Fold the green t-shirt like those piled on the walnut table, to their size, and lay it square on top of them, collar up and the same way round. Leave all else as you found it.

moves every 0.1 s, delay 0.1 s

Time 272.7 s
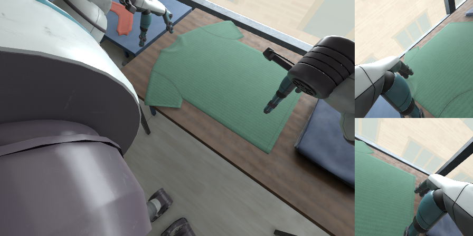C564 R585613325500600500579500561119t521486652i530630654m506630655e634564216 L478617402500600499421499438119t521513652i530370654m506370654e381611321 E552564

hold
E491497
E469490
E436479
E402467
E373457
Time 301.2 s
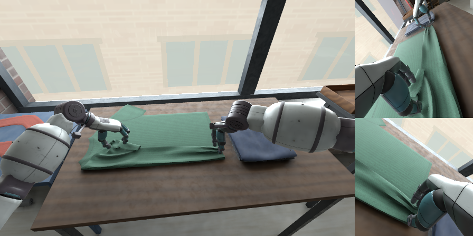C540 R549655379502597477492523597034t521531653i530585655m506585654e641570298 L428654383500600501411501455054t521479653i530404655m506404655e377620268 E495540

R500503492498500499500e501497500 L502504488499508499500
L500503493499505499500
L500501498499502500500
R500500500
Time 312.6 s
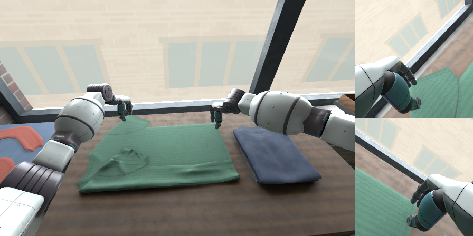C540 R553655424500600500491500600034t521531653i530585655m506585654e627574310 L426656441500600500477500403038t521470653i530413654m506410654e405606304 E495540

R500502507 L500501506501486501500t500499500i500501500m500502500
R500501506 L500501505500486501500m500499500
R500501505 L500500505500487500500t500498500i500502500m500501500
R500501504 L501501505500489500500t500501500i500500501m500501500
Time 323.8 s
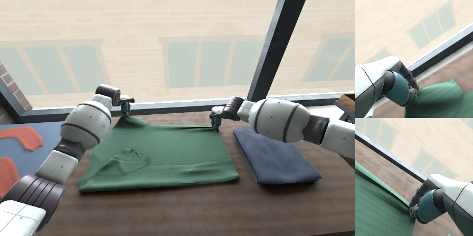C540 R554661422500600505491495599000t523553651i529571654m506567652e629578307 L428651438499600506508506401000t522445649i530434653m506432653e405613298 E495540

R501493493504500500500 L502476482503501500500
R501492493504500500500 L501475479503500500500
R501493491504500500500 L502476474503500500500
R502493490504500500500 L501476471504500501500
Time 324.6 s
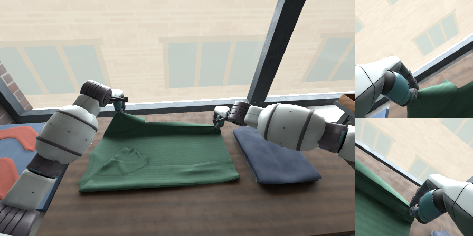C540 R555654415498598518492482598000t523553651i529571654m506567652e638578298 L430630417498598519508519402000t522445649i530434653m506432653e389622279 E495540

R502498485505500500500 L503492457504500501500
R501500484505500501500 L504496456504500501500
R501501485505500501500 L504501456504500500500
R502502486504500500500 L504504456504501500500
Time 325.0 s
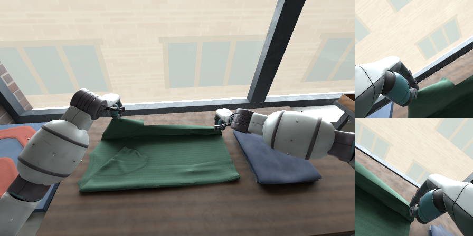C540 R555652410498597525492475597000t523554651i529571654m506567652e641579294 L431627402497597525508526404000t522445649i530434653m506433653e384626269 E495540

R501503487504500500500 L504509457504500500500e485511460
R501504487505500500500 L504512459504500501500
R501505487505500501500 L503516462504500501500
R501506488505500501500 L503517464504500501500
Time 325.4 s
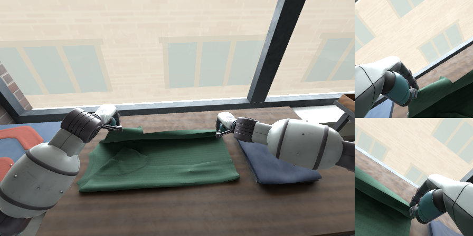C540 R556653405498595531492469595000t523554651i529571654m506567652e645581289 L432629384497595532508532406000t522445649i530434653m506433653e378631252 E495540

R501506489505500500500 L503520467504500500500
R501508490504500500500 L503522470504500500500
R500507492504500500500e503504493 L502524474504500500500
R500507493504500501500e503504494 L502524477503500501500
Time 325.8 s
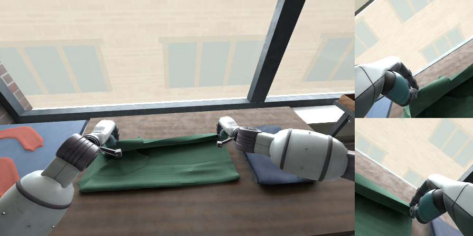C540 R556655400497593537492463592000t522554651i529571654m506567652e646584285 L433636371497592538508538408000t521445649i530434653m506434653e376635235 E495540

R501507493504500500500 L502524481503500501500
R501508494504500500500m500495498 L502524484503500501500
R500506496504500500500t502519492 L501522488504500500500e503504474
R500508497503500501500 L501522490504500500500
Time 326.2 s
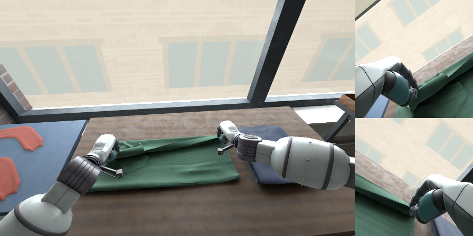C540 R556657398497590543492457590000t522554651i529571654m506567652e647586282 L434645362496590543507543410000t521445649i530434653m506434653e377638222 E495540

R500507498503500500500 L500521493
R500507498503500500500i500481493 L501520494502500500500
R500505498503500500500t502519492 L500516496503500500500
R501505499 L500515497
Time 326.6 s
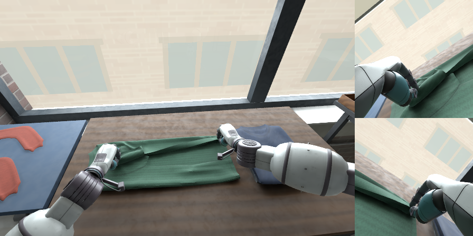C540 R556660397496588547493453588000t522554651i529571655m505567652e647589280 L434655359496588547507547412000t521445649i530434653m506434653e380641212 E495540

R501504499502500500500t502520491m501495498 L500513498502500501500
R500504500 L500511500
L501507500501500500500
hold
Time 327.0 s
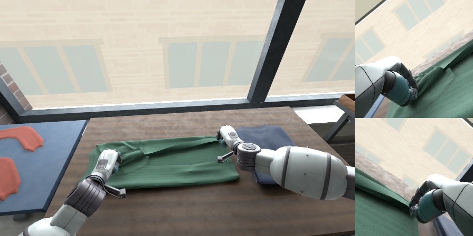C540 R556662396496587549493451587000t522554651i530570655m506567653e647590279 L434659359495587549507549413000t521445649i530434653m507434653e382642210 E495540

hold
hold
hold
R500499503498500500500 L499498503497500500500
R500498507495500500500 L499496506494500499500
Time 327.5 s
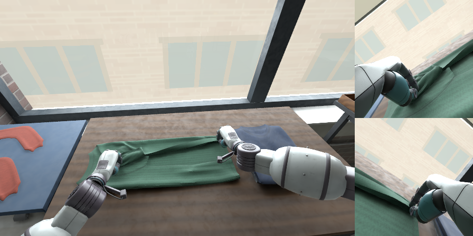C540 R556662396496587549493451587000t522554651i530570655m506567653e647590279 L434660359496587549507549413000t521445649i530434653m507434653e382643209 E495540

R499497510492500500500 L499494509492500499500
R499498510491500500500 L499496510491500499500
R499497508490500499500 L499496508490500499500
R500498505490500499500t502519492 L499498504490500499500t503484494m500505498e490490524
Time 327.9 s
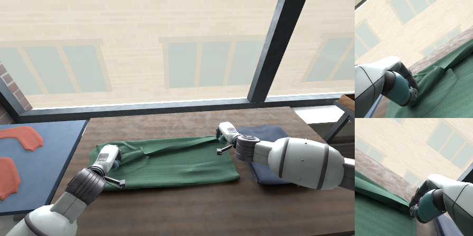C540 R556661400497593538493462592000t522554651i530570655m506567653e646586284 L434658362497593537508538408000t521445649i530434653m507434653e378640220 E495540

R500497502489500499500t501512495i499487495m500498499 L500498501489500499500t502491497i499508497m500502499
R500498500488500499500t500501500i500495498m500501501e498484513 L500499500488500499500t501502502i500501500m500497501
R499497500488500499500t499488503i500504500m500508502 L500498500488500499500t500514503i500492501m500491501
R500497500488500499500t499490503i500501500m500505502 L500498500488500499500t501512504i500495501m499494502
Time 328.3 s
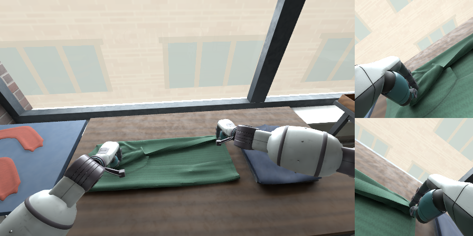C540 R556660400498597525492475597000t522553651i530570655m506568653e645582288 L434658362498597524508524403000t521446650i530432654m506433653e376637227 E495540

R500496499488500499500t499486502i500506500m500507501 L500497500488500499500t501512502i500493501m499493501
R501495498489500499500t500495500i500501500m500501500 L500497500489500499500t500504501i500498501m500498501
R500495498491500499500t500495500i500504500m500503500 L500497500491500499500t500505500i500495500m500495500
R500495499492500500500t501500500i500501500m500501500 L500496500492500499500t500501500i500499500m500499500
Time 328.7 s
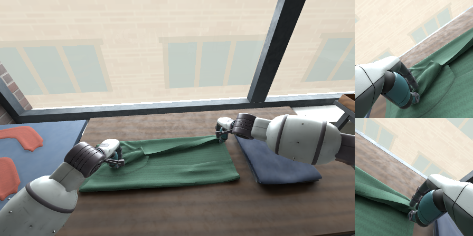C540 R556659398499600509492491599013t521541653i530574655m506574654e643577293 L434657361499600509508509401013t521459653i530426655m506425655e375635235 E495540

R500495500493500500500t500497500i500504500m500504500 L500496500493500499500t500504500i500496500m500496500
R500496500495500500500t500494500i500506500m500507500 L500496501495500499500t500506500i500494500m500494500
R500497499497500500500t500491500i500510500m500509500 L500499501497500500500t500509500i500491500m500491500
Rt500490500i500510500m500509500 Lt500509500i500491500m500492500
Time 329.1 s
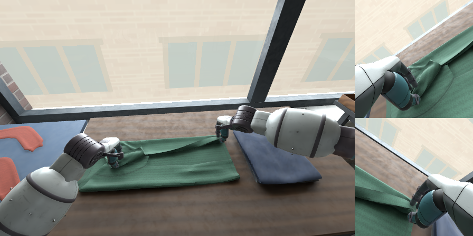C540 R556658398499600501492499600022t521537653i530579655m506580654e642575295 L434656360500600501508501400023t521464653i530420655m506420654e376633240 E495540

hold
Ri500503500
Rt500499500 Lm500499500
hold
hold
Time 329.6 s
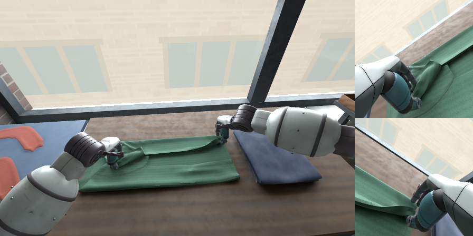C540 R556657398499600500492500600038t521529653i530587655m506587654e642575295 L434656360500600500508500400038t521471653i530413655m506413655e376633241 E495540

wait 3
R499503501497500499500e496496506 L501498503500505500500
R499505501494500499500 L502497505500510500500t500501500i500499500m500499500
R499505500492500499500 L502496507500514499500
R499505497491500499500 L502498507499515499500m500499500
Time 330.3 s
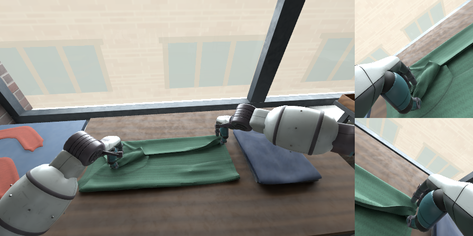C540 R556658398500600496492504600038t521529653i530587655m506587654e641574297 L434655362499600500501500400038t521471653i530413655m506413655e374632242 E495540

R499503495492500499500 L502496508500516500500t500502500i500498500m500498500
R499503493493500499500 L503496508500516500500i500499500m500499500
R499503490494500499500 L503497508500517499500t500503500i500498500m500498500
R500502487494500499500 L502497509500518499500t500501500i500499500m500499500
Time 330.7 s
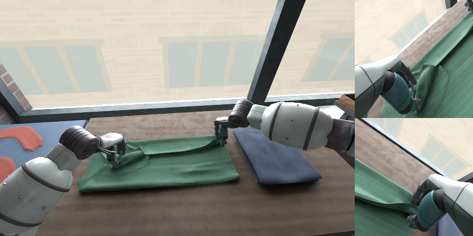C540 R556660395502599485492515599038t521529653i530587655m506587654e639573300 L436654365499600500479500402041t521473653i530411655m506411655e371627245 E495540

R500502483 L502498509500518499500t500503500i500498500m500497500
R500501480498500500500 L503499509500519499500t500501500i500499500m500499500
R501501477 L503500509500519499500t500503500i500497500m500497500
R502500475e511495489 L503499510500519499500t501501500i500499500m500499500
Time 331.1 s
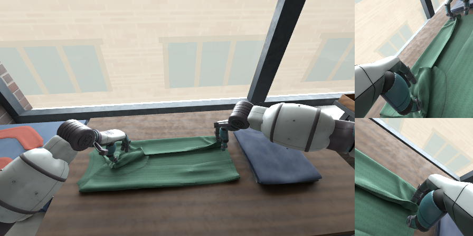C540 R555661388502598480492520598038t521529653i530587655m506587654e640573298 L437653368500600500454500411046t521475653i530409655m506409655e368623250 E495540

R501501476 L503500510500518500500t501503500i500497500m500497500
R501500479 L503502509500518500500t500501500i500499500m500499500
R501501482500499500500 L503503509500517500500t500503500i500497500m500498500
R500498484501497500500 L503503509500517499500t500501500i500499500
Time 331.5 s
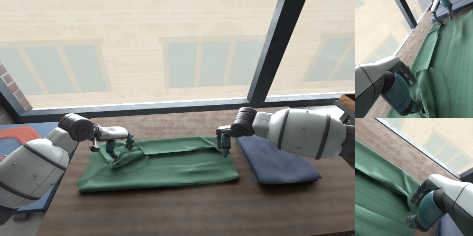C540 R556661378502598480492520598038t521529653i530587655m506587654e645572292 L438654372499600500430500428050t521477653i530407655m506406655e368619258 E495540

R500495487502496500500 L503502508499516499500t500503500i500498500m500498500
R500495488503496501500 L503503508499515500500t500501500m500499500
R500495490503496501500 L503503507500514500500t500503500i500497500m500497500
R501496492503496501500 L503503506500512500500m500498500
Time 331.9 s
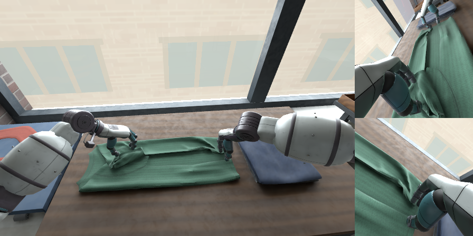C540 R556659373503599483487517598038t521529653i530587655m506587654e648571289 L440655375500600500417500444054t521479653i530405655m506405655e370617263 E495540

R500497495502497500500 L502502504500507500500
hold
hold
hold
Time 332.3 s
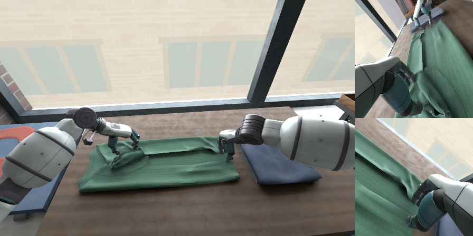C540 R556658371503599486483514598038t521529653i530587655m506587654e650570287 L440655377500600500411500454058t521481653i530403655m506403655e372617267 E495540

hold
hold
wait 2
R500497498502494501500m500501500 L499505499
R500494495503489502500t500499500i500501500 L499509498
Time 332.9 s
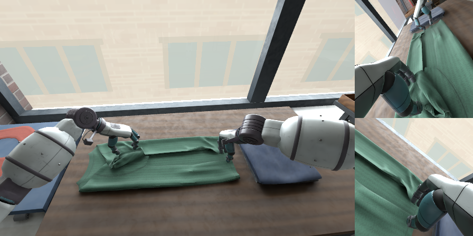C540 R556658371503599486483514598038t521529653i530587655m506587654e650570287 L440656377500600500411500454058t521481653i530403655m506403655e372617267 E495540

R501492493503486502500 L500511496
R500492492503485502500m500501500 L501508495
R500494492503484502500e509489490 L501507493
R500496491503483502500t500499500i500501500m500501500 L502505490
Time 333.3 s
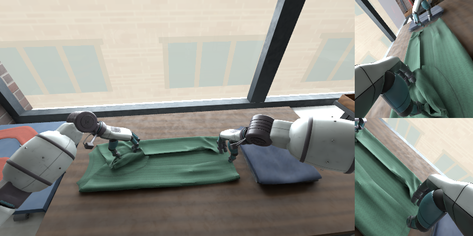C540 R556655368503600492460508591040t521528653i530588655m506588655e654567282 L440660375500600500411500454058t521481653i530403655m506403655e372618264 E495540

R501496492503482502500 L503503488
R501498491502482502500t500499500i500501500m500501500 L503501487
R501498491501482502500 L503500487
R502499490501482502500t500499500i500501500m500501500 L503501487
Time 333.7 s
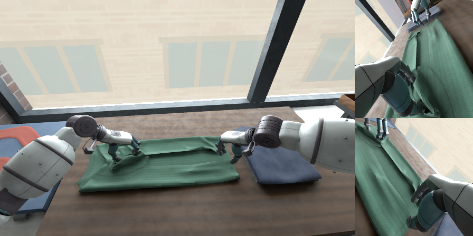C540 R556654365503600497441504580041t521527653i530589655m506589655e657564279 L441661371500600500411500453058t521481653i530403655m506403655e370619261 E495540

R502499490501482502500 L503501487
R501499491501482502500t501498500m500501500 L503500488
R501498492501482502500 L502500488
R501499491501483501500i500501500m500501500 L502500488
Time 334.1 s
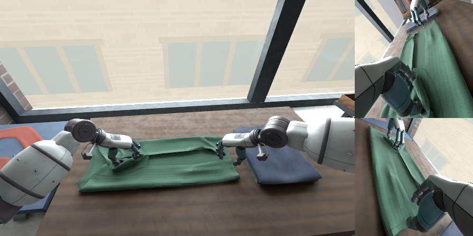C540 R557653361501600499422501562043t521526653i530590655m506590655e658562276 L443661366500600500412500453058t521481653i530403655m506403655e368619257 E495540

R501500491500484501500t500499500e501495500 L502500489
R500500492499485501500 L502500491
R500499495499491501500 L501500494
hold
